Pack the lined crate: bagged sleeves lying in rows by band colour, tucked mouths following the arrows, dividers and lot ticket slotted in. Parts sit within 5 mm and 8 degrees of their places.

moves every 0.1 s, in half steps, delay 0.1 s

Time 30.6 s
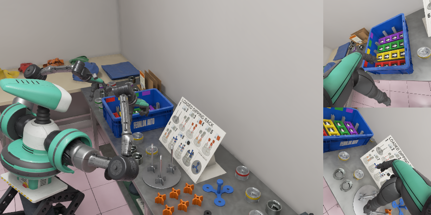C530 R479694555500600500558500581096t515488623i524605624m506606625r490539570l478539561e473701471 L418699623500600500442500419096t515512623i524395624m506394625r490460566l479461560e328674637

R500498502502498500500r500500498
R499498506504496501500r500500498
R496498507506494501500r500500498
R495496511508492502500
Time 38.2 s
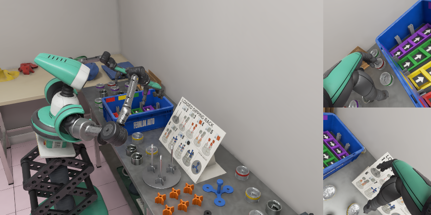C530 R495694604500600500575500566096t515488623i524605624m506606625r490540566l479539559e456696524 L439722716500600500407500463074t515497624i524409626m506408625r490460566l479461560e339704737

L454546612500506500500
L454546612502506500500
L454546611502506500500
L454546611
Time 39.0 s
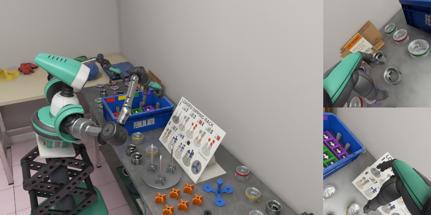C530 R495694604500600500575500566096t515488623i524605624m506606625r490540566l479539559e456696524 L422740760500600499405500470074t515497624i524409626m506408625r490460566l479461560e320712732

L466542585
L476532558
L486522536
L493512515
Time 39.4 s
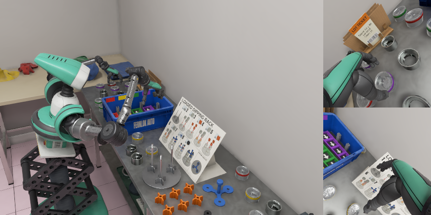C530 R495694604500600500575500566096t515488623i524605624m506606625r490540566l479539559e456696524 L415749778500600500404500471074t515497624i524409626m506408625r490460566l479461560e319713732

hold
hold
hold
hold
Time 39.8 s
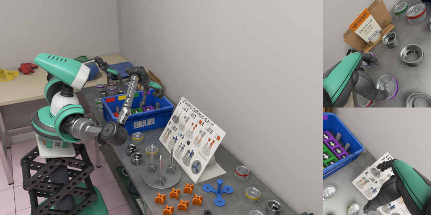C530 R495694604500600500575500566096t515488623i524605624m506606625r490540566l479539559e456696524 L414750780500600500404500471074t515497624i524409626m506408625r490460566l479461560e319713732

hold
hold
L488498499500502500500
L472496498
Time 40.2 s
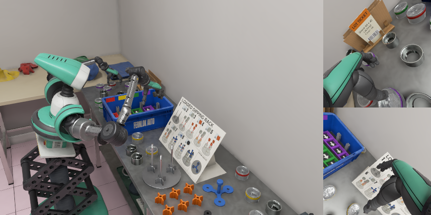C530 R495694604500600500575500566096t515488623i524605624m506606625r490540566l479539559e456696524 L414750780500600500404500471074t515497624i524409626m506408625r490460566l479461560e318713732

L452496495
L440496494
L442500495
L456504496
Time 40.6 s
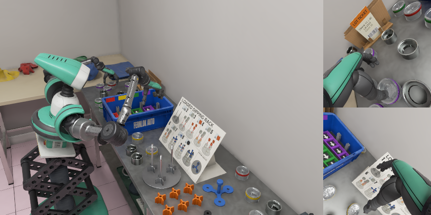C530 R495694604500600500575500566096t515488623i524605624m506606625r490540566l479539559e456696524 L404750779500600501404501472074t515497624i524409626m506408625r490460566l479461560e310713727

L478504497
L494502499
L500500500500500502500
hold
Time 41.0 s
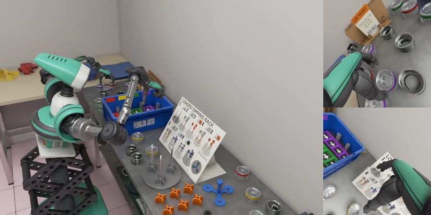C530 R495694604500600500575500566096t515488623i524605624m506606625r490540566l479539559e456696524 L400751779500600500404500472074t515497624i524409626m506408625r490460566l479461560e308714726

hold
L498508500
L496520499
L496534499
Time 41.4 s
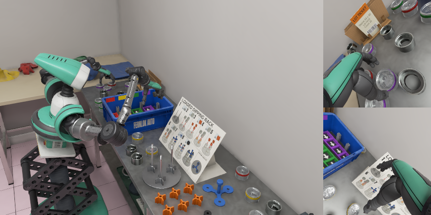C530 R495694604500600500575500566096t515488623i524605624m506606625r490540566l479539559e456696524 L400751779500600500404500472074t515497624i524409626m506408625r490460566l479461560e308714726

L496538499
L497534497
L498520498t500497500i500502500m500503500
L500508500t500494500i500504500m500505500
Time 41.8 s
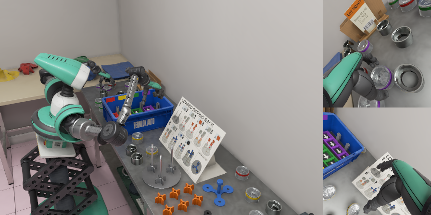C530 R495694604500600500575500566096t515488623i524605624m506606625r490540566l479539559e456696524 L399758778500600500404500472074t515497624i524409626m506408625r490460566l479461560e307714725

L500502500i500504500
Lt500495500i500504500m500505500
Lt500495500i500505500m501500500
Lt500495500
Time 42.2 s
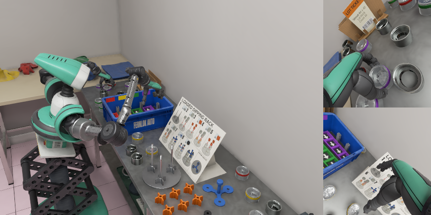C530 R495694604500600500575500566096t515488623i524605624m506606625r490540566l479539559e456696524 L399760778500600500404500472063t515491624i524414625m506413625r490460566l479461560e307714725

Lt500496500i500501500m500502500
Lt500489500i499504500m500506500r500500498l500499498
Lt501482499i499508500m500510499r500500497l501500497
Lt501481498i499510500r500500497l501500497
L500498500t501481497i499511499m500510498r500500497l501500497
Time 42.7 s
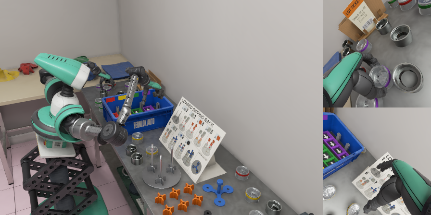C530 R495694604500600500575500566096t515488623i524605624m506606625r490540566l479539559e456696524 L399760778500600500404500472061t515489625i524414625m506413626r490460565l479461558e307714725

L500490500m500511498r500500497
L503478497t501481498r500500497l500500497
L517460488i499509500m500510499r500500497
Rt500503501i500494501m500497500 L533448475
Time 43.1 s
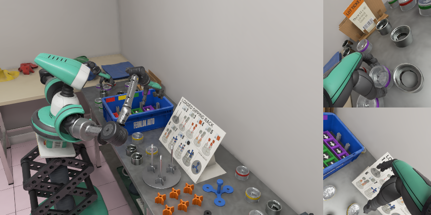C530 R495694605500600500575500566096t515488623i524605624m506606625r490540566l479539559e456696524 L399758778500600500404500472060t515489624i524415625m506414625r490460561l479461555e307714725

Rt500508501i500489501m500492500 L556438460r500499497l500499498
Rt500512501i500487501m500488500 L574438445
R500500502t500511500i500495500m500488500 L589442434
R496500509t500504500i500497500m500495500 L594446429r499499499l500499499
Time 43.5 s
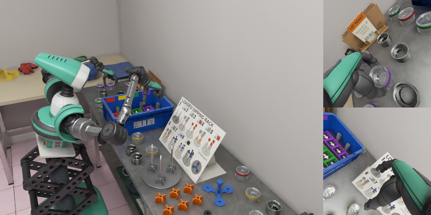C530 R495694604500600500575500566082t515498624i524593626m506597625r490540566l479539559e456696524 L412746769500600500404500472060t516489625i524415626m506414626r490459557l479460552e315712730

R489502528t500502500 L597446428
R482504551498498498500t500502500m500499500 L597446428
R473506582499498496500t500502500 L594448429r500499499l500499499
R466506605497498495500 L594448429e589478525
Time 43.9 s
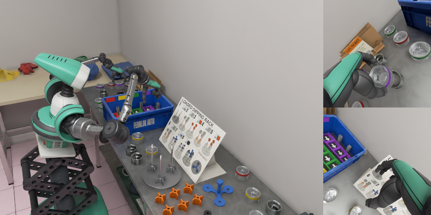C530 R493695612501600499575500567076t515502624i524592626m506593625r490540566l479539559e460694530 L432735753499600500404499471060t516489625i524415626m506414626r490459557l478459552e331710736

R459508616497498495500 L596448430498500498500e592470517
R457508615496496491500e521466587 L596446430
R456514603493492486500e514470581 L595450427500500500500
R456518586488488479500e507472569 L597450428
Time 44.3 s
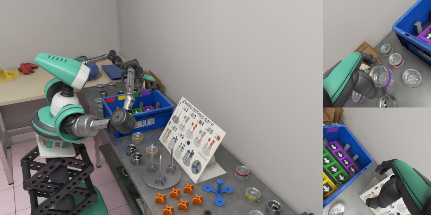C530 R486697633505600496574499568075t515502624i524592626m506592625r490540566l479539559e464689544 L449726740500600500404500471060t516489625i524415626m506414626r490458556l478458551e346706738

R456528568484484470500 L600454431502500502500
R455534553480480461500 L604460434503500507500
R455538545477478458500 L609464437502500509500
R456538541475478457500 L612468440504502509500
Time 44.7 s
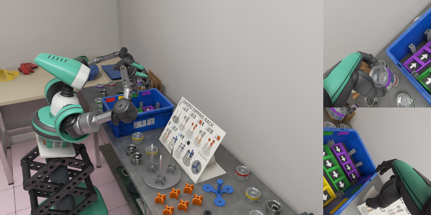C530 R478702649526596486565494576075t515502624i524592626m506592625r490540566l479539559e465684558 L470717726497600500404497471060t516489625i524415626m506414626r490458556l478458551e370699734

R456540541475478455500 L612470440504502511500e626462418
R456540541475478455500 L610470439504500511500e620456396
R457540537477478458500 L594470438506500512500
R459538536476478460500 L574470435506500512500
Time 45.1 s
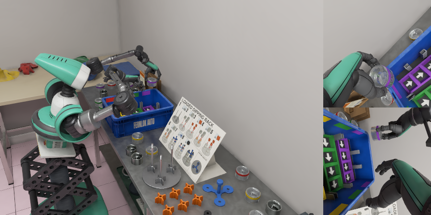C530 R470711659560576475548491588075t515502624i524592626m506592625r490540566l479539559e463679573 L495711711486599502405488472060t516489625i524414626m506413626r490458556l478458551e402688710

R461536534476480460500 L540474425506502512500
R465530535478480460500 L508474412505502513500
R482506533481482465500e474478541 L475472402505502515500
R504478526484486472500 L453472393505500515500
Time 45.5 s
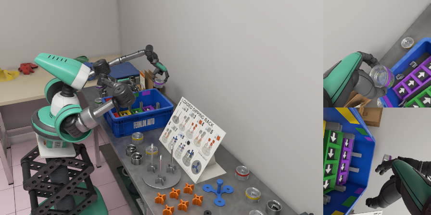C530 R464717666582551474532496595075t515502624i524592626m506592625r490540566l479539559e458675585 L501706695476597506406479472060t516489625i524414626m506413626r490458556l478458551e411684692

R529444517488490481500 L446474397503500515500
R544426512492494488500 L450478406503500515500e496478483
R548428507497496493500 L463482430501500513500
R536444504499498496500 L475488455502500509500
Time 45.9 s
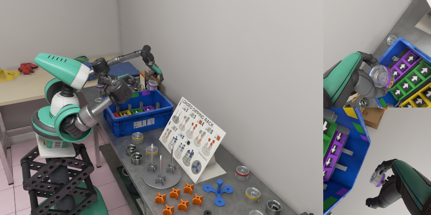C530 R471705670589538476526500597075t515502624i524592626m506592625r490540566l479539559e457671582 L490702674467594509409470472060t516489625i524414626m506413626r490458556l478458551e410680690

R520468503498498498500 L486492478t499481497i499510499r500499500
R506486501
R500496500
hold
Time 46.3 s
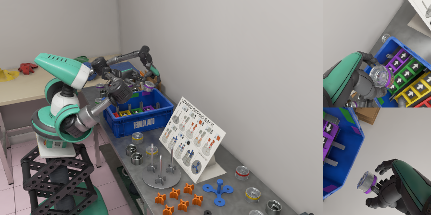C530 R475699670590537477525500597075t515502624i524592626m506592625r490540566l479539559e457671581 L488701670464593509410468471060t515489624i524414625m506413626r490457556l478458551e410680689

hold
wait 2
R496498499 L498496500
hold
hold
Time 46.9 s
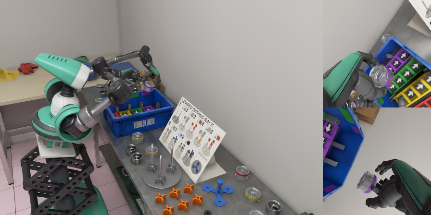C530 R475699670590537477525500597075t515502624i524592626m506592625r490540566l479539559e457671581 L488701670464593509410468471060t515489624i524415625m506413626r490457556l478458551e410680689

Lt501481498
hold
R504500501
R518506504
R536512506
R552518508e510512492
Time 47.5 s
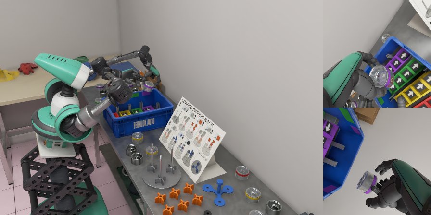C530 R477700671590537477525500597075t515502624i524592626m506592625r490540566l479539559e458672581 L488700670464593509410468471060t515489624i524415625m506413626r490457556l478458551e410680689

R552520504
R539514499
R521506497
R507500497500500500500
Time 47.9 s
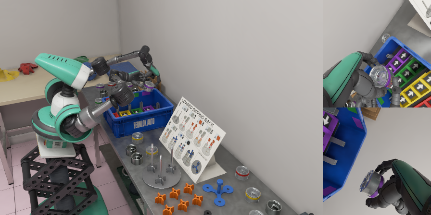C530 R487704671590537477525500597075t515502624i524592626m506592625r490540566l479539559e460675579 L488701671464593509410468471060t515489624i524415625m506413626r490457556l478458551e410680689

hold
hold
R498500500t500505500i500496500m500496500 Lt502481498
R498500500m500495500
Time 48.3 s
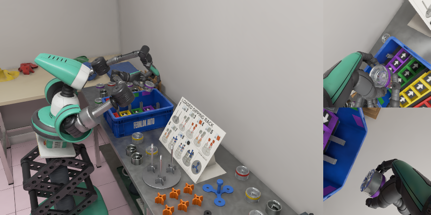C530 R487704671590537477525500597073t515503624i524591626m506591625r490540566l479539559e460675579 L488701671464593509410468471060t515489624i524415625m506413626r490457556l478458551e410680689

Rt500505500i500496500m500495500
Rt500505500i500496500m500495500
Rt500501500i500496500m500495500
Ri500496500m501500500
Rt500503500i500499500m500499500
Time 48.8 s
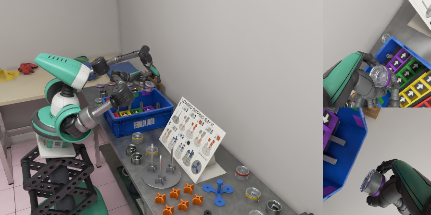C530 R487704671590537477525500597064t515506624i524585626m506585625r490540566l479539559e460675579 L488701670464593509410468471060t516489625i524414625m506413626r490457556l478458551e410680689

Rt501518499i500494500m500493499r500501498l500501499
Rt502531496i499488499m499486497r500500497l500500497
Rt502537493i499483498m500482496r500500497
Rt502535493r500500497l501500497
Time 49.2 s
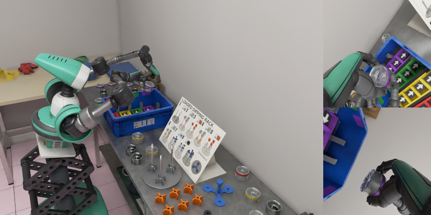C530 R487704671590537477525500597061t516509624i524585625m506585625r490540564l479539558e460675579 L488701671464593509410468471060t516489625i524414625m506413626r490457556l478458551e410680689

Rt502536492i499482498m500481496r500500497
Rr500500497l501501498
Rr500500497l500501498
hold
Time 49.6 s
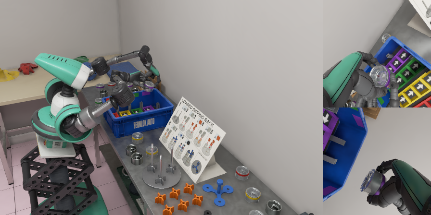C530 R487704671590537477525500597060t515510624i524584625m507585625r490540561l479540555e460675579 L488701671464593509410468471060t516489625i524414625m506413626r490457556l478458551e410680689

Rr500501497l500500498 L498498500t500488499i499506500m500506499
Lt500498500i500501500m500501500
Rr500501498l500501498 Lt500501500i500499500m500499500
L498498498t500501500i500499500m500499500
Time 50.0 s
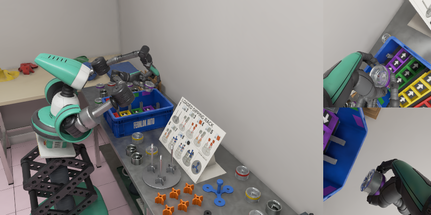C530 R487704671590537477525500597060t516510624i524584625m507585625r490540558l479540553e460675579 L488701671464593509410468471061t516489625i524414625m506413626r490457556l478458551e410680689

Lt500502500i500498500m500498500
Rr500501499l500501499 Lt500502500i500497500m500498500
Lt500504500i500496500m500496500
Lt500503500i500498500m500497500
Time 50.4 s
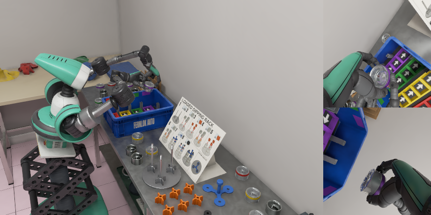C530 R487704671590537477525500597060t516510624i524584625m507585625r490541557l478542551e460675579 L488701670464593509410468471067t516492625i524411625m506410626r490457556l478458551e410680689

Rr499502499 L500496500t500503500i500501500m500500499r500501502l501502502
L504488499t499502500m500502500r500502506l501503503
L504472499r500501504l500501504
L502454498500502500500r500501503l500501503e495474460
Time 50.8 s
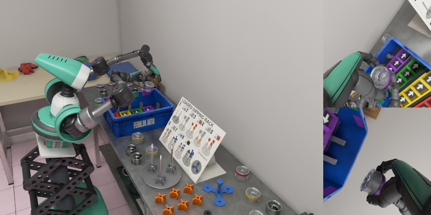C530 R487704671590537477525500597060t516510624i524584625m507585625r490543556l478542551e460675579 L489698670464593509410468471070t515496625i524411625m506410626r490459561l479461554e411679686

R496500499 L493434505499502496500t500502500i500498500m500499500r500500502l500500502e490462465
R491512504 L472420514497502493500l500500502e477460495
R483530511 L448416523498504491500r500500502l501500502
R475550519502502502500 L426414534496504491500r500500502
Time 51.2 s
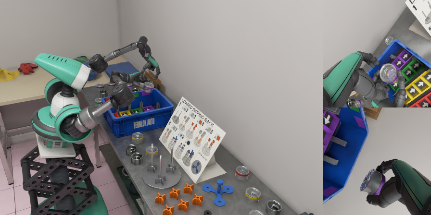C530 R487706672590537477525500597060t516510624i524584625m507585625r490543556l478542551e460675579 L485685672467594508408470473073t515497625i524409625m506409626r490459562l478461556e409673682

R471562526507504506500 L412416541496504489500r500500502l501500502
R474560533511510513500 L406416542496504489500r500500502
R484544535518516521500e495524550 L408426542496506489500l500500502
R495522538526522529500 L417448551496506491500r500501501
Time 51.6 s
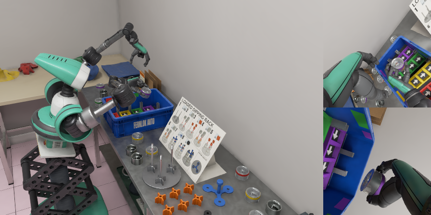C530 R482719678586544474530497595060t516510624i524584625m507585625r490543556l478542551e460680587 L468668681475597507405477477073t515497625i524409625m506409626r490459565l479461559e396666697

R505506540532526532500 L426480563495504493500r500501501e434508573
R509504541531528534500 L437518576495504493500
R511502543531528534500 L445546586496504491500
R511502543533526534500 L450564593496504491500
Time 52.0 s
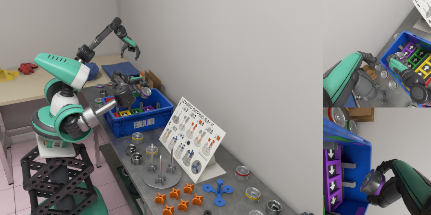C530 R482722686568568472550486585060t517509624i524584625m507585625r490543556l478542551e459685596 L454667695482598505403484481073t515497625i524409625m506409626r490460566l479461560e382668713

R509500539533526534500 L449570595497504493500
R510500537533528534500 L452572594497504493500e416568563
R510502537533528534500 L452572594497504493500e413564550
R510502537533528534500e488516526 L452572594497504493500
